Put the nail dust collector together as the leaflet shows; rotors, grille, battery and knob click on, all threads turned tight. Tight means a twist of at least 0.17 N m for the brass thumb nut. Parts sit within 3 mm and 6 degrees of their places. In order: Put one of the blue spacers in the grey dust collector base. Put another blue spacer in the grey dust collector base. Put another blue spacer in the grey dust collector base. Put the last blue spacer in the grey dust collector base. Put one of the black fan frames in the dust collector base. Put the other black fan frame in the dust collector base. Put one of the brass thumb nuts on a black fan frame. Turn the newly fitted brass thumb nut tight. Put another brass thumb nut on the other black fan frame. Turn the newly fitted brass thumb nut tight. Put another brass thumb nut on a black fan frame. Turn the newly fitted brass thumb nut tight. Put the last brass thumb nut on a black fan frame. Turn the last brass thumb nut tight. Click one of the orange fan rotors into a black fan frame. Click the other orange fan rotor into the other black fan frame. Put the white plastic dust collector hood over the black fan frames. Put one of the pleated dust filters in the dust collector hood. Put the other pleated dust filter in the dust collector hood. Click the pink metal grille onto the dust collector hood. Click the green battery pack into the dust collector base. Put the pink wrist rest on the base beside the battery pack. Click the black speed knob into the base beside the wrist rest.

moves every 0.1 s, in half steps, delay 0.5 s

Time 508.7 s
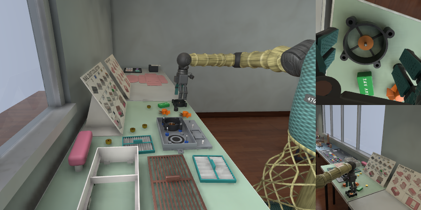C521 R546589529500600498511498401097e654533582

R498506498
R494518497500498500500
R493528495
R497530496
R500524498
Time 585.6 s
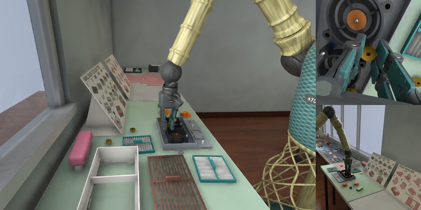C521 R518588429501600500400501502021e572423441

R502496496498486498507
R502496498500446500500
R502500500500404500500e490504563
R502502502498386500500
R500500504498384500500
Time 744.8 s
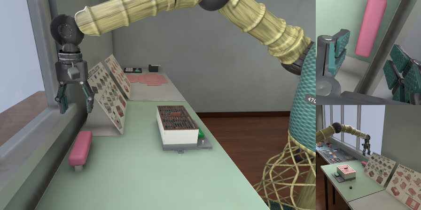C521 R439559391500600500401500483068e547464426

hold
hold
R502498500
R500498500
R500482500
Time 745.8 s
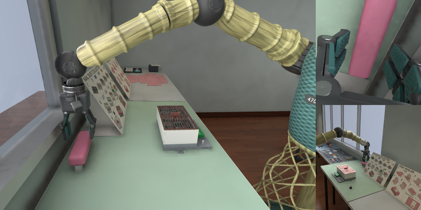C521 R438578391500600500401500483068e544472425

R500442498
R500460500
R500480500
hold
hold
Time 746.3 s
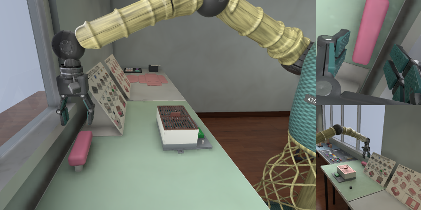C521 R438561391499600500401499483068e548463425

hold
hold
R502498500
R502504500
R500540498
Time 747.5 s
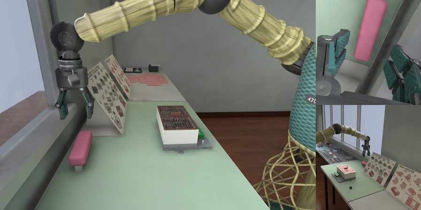C521 R438565390500600500401500483068e546467425

hold
hold
R500482500
R500462500
R502440500
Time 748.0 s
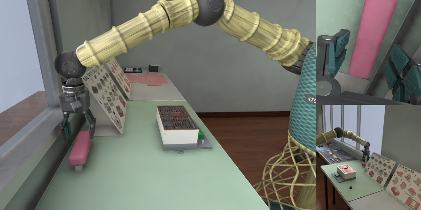C521 R438579390500600500401500483068e544473424

R502428500
R500422500
R502426500
R502442498
R500462498
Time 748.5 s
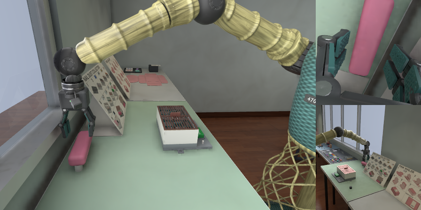C521 R438575390500600500401500483068e544470424

R498482500
R500494502
R502500500
hold
hold
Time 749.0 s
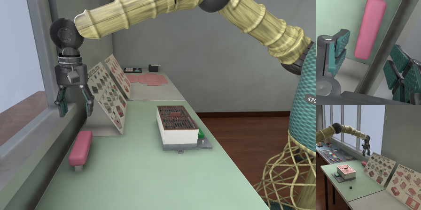C521 R439555390499600500401499483068e548461425

R500498500
R500504500
R500538500
R500578498
R500596500e482544500
R500590500e482544502
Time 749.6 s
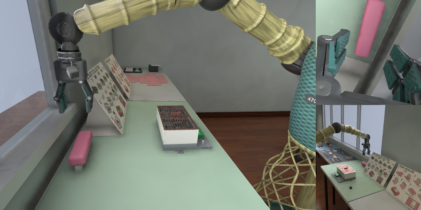C521 R438554390500600500401500483068e549460425

R500568500
R500546500
R500524500
hold
hold
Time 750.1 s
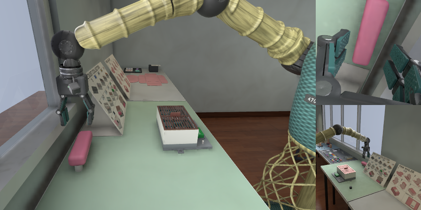C521 R438570390500600500401500483068e545469425

hold
R500482498
R500462500
R502438500
R502426500
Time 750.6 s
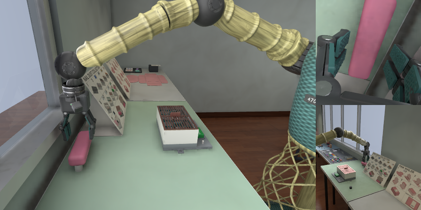C521 R438579390500600500401500483068e544473424

R500422500
R502430500
R500444498
R500460498
R500480500
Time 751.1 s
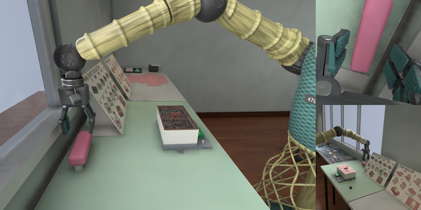C521 R438569390499600500401499483068e546466425

hold
R500500500
hold
hold
hold
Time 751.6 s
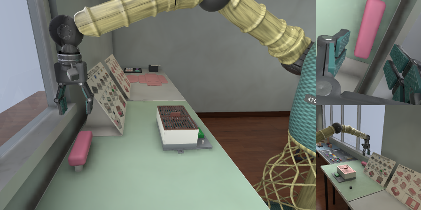C521 R438554390500600500401500483068e549460425

R500504500
R500540500
R500578500e484534502
R500594500e482542502
R500588500e484542498
R500568498e488536497
R500548498
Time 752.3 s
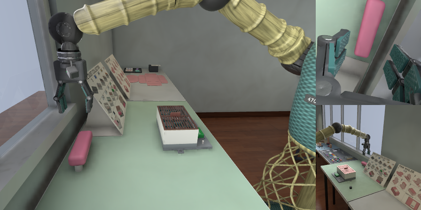C521 R438555390499600500401499483068e548462425

R500524500
hold
hold
hold
R500482500
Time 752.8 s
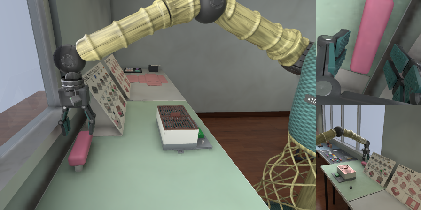C521 R438577390500600500401500483068e544472424

R500462500
R502438500
R502428500
R500424500
R500428500
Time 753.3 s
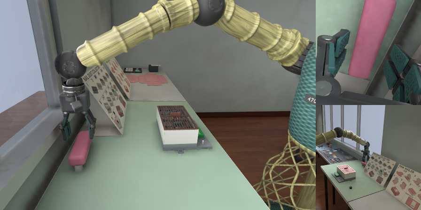C521 R438579390500600500401500483068e544473424

R500442498
R502460498
R500480500
hold
hold
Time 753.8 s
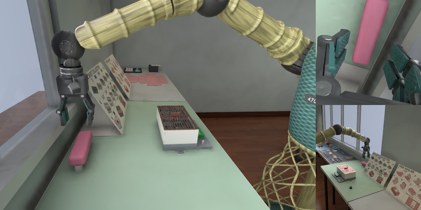C521 R438561390499600500401499483068e548463425

hold
hold
R502504498
R502540500
R500578500
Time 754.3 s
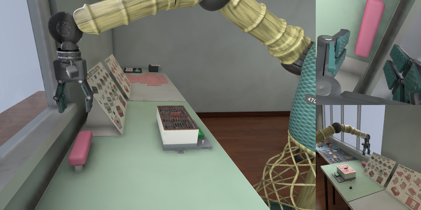C521 R438553390500600500401500483068e549460425

R498596500e480546500
R498590500e482544502
R500568500
R502546500
R500524498
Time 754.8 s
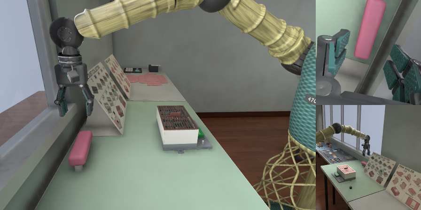C521 R438562390500600500401500483068e547464424

hold
hold
R502498500
R502496500
R500482500
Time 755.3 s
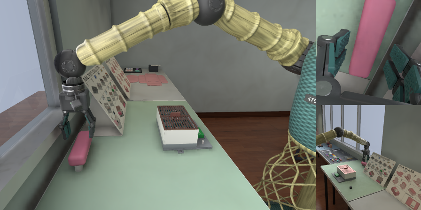C521 R438579390500600500401500483068e544473424

R500462500
R502440500
R502428500
R500424500
R500428500
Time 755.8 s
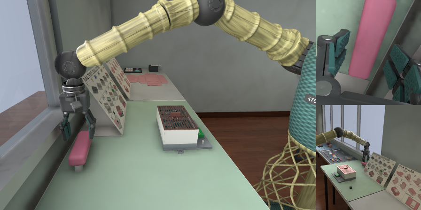C521 R438577390500600500401500483068e544472424

R500442500
R500460500
R500480498
hold
hold
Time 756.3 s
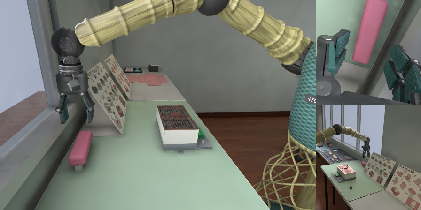C521 R438559390499600500401499483068e548463425

hold
hold
R502506500
R502542500
R500582500e484538502
R498600500e480548502
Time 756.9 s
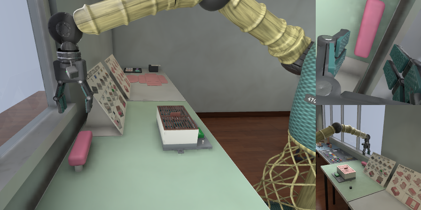C521 R438554390500600500401500483068e549460425

R498592502e484544498
R502568500e488534497
R502548498e492526499
R500526500
hold
hold
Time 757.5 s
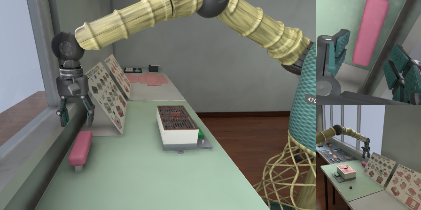C521 R438571390500600500401500483068e545470424

hold
R500514500
R500530500
R500534500
R500526500
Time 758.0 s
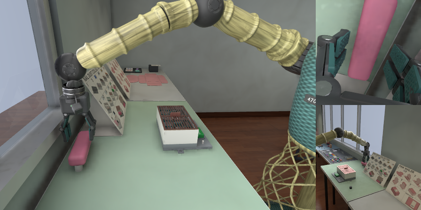C521 R438580390500600500401500483068e544473424

R502514500
hold
hold
hold
R500500498500500500479
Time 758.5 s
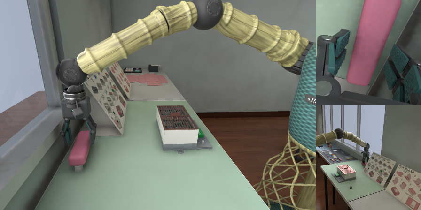C521 R438586390500600500401500483068e542477424

hold
R500498500
hold
hold
hold
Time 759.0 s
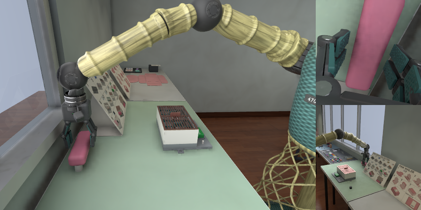C521 R438587390500600500401500483068e542477424

R500498500500500500494
hold
hold
hold
hold
R506478501
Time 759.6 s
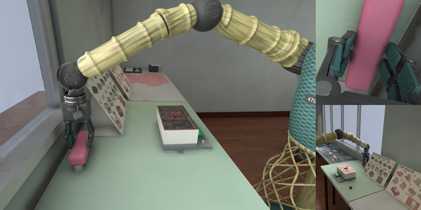C521 R438587390500600500401500483051e542477424

R514458504
R541446513500500502500
R570452523
R587456531500502502500
R595464534500502502500e551390524
R599466534500502502500e555398527
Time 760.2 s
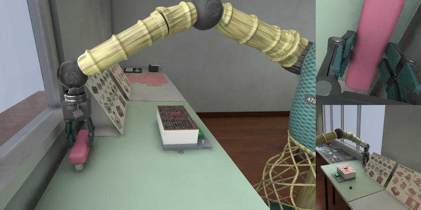C521 R439584390500600500401500483051e543476424

R599466534e558406523
R599466534500502500500e560414521
R599466534500502500500e562418522
R599466534500502500500e564424522
R599464534500502502500e566426522
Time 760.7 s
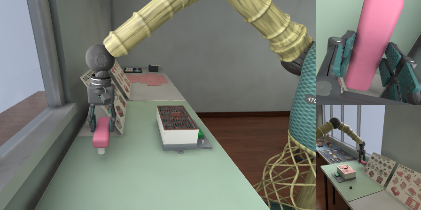C521 R460573397496600499401496484051e554448428

R599466534500502502500
R599466534
R597466532500502500500
R597468532500502502500
R599468534e577446526
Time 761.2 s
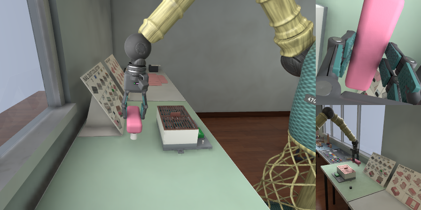C521 R489562407493600499401493487051e575420435

R599466534500502502500e579450530
R599472534
R599482534500502502500
R597500532
R593516532500502500500
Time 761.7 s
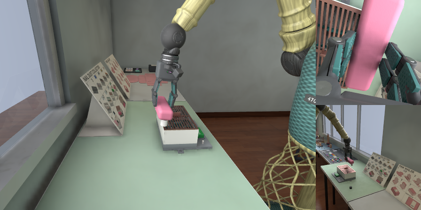C521 R516554416490600499401490488051e596403440

R575534527500502500500
R556548521
R540560515500500500500
R531566510
R521570507
